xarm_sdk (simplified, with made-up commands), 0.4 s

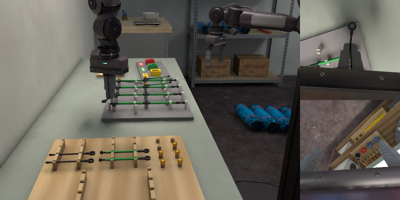R 352 -148 81, 0 0 -100, 0 100 0, 110. L 390 476 84, 0 0 -100, 95 30 0, 2. Base. Camera -298 1130 412, 59 -73 -35, -78 -63 0
right.set_servo_cartesian([351.7, -148.4, 80.7, -179.9, -0.1, 180.0])
right.set_gripper_position(850)
left.set_servo_cartesian([390.1, 476.5, 83.5, -180.0, -0.2, 107.4])
left.set_gripper_position(14)
base.move(0.0, 0.0, 0.0)

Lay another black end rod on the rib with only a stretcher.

right.set_servo_cartesian([351.5, -148.2, 81.1, -179.9, -0.1, 180.0])
left.set_servo_cartesian([426.2, 403.4, 84.2, -179.8, 0.0, 70.5])
left.set_gripper_position(0)
base.move(0.0, -0.1, 0.0)
